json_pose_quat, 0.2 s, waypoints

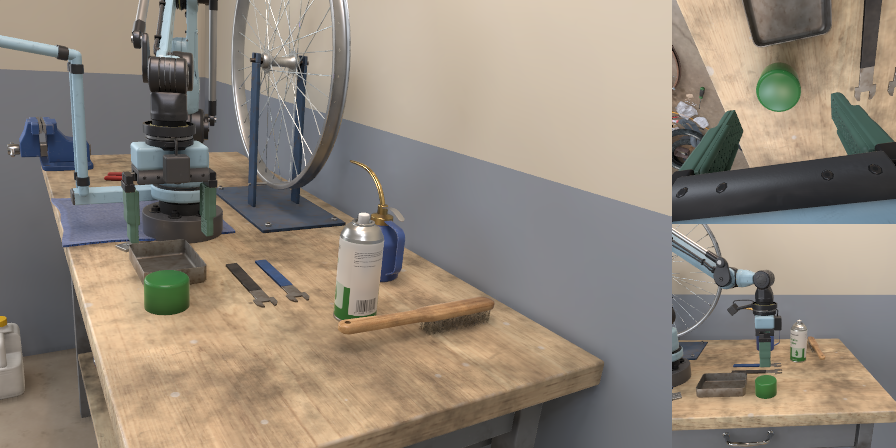R 329 -103 118, 0 1 -100, 0 100 1, 94. Camera 1128 -293 391, -83 48 -30, 48 87 7
{"arm": {"position": [0.329, -0.103, 0.118], "rotation": [0.000, -0.001, 1.000, 0.003], "gripper": 0.094}}

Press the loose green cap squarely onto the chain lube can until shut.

{"arm": {"position": [0.329, -0.112, 0.088], "rotation": [0.001, 0.000, 1.000, 0.001]}}
